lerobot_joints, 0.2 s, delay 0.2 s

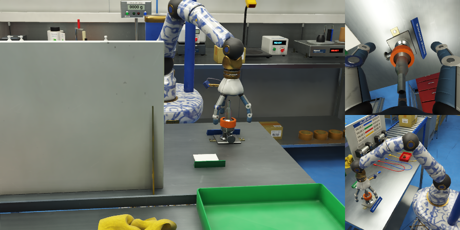R joints -12 33 19 88 -11 61 -93, 519 214 945, 0 0 -100, -59 81 0, 131, tips 0 -71 147, 64 37 147, -64 37 147. Torso joints 496. Base. Camera 1826 -144 1400, -94 11 -32, 11 99 1
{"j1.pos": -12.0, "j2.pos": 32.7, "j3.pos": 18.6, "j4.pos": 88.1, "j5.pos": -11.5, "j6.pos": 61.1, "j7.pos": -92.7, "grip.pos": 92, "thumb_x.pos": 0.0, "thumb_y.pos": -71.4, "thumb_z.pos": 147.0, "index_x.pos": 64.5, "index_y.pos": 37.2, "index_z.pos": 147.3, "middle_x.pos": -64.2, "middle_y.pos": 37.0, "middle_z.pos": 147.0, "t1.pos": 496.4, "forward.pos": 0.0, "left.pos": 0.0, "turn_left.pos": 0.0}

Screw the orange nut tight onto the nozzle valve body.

{"j1.pos": -9.4, "j2.pos": 33.5, "j3.pos": 22.4, "j4.pos": 88.4, "j5.pos": -14.1, "j6.pos": 60.8, "j7.pos": -107.9, "grip.pos": 72, "thumb_x.pos": 0.0, "thumb_y.pos": -62.8, "thumb_z.pos": 147.0, "index_x.pos": 49.8, "index_y.pos": 28.7, "index_z.pos": 147.2, "middle_x.pos": -48.1, "middle_y.pos": 27.5, "middle_z.pos": 146.9, "t1.pos": 496.4, "forward.pos": 0.0, "left.pos": -0.1, "turn_left.pos": 0.0}
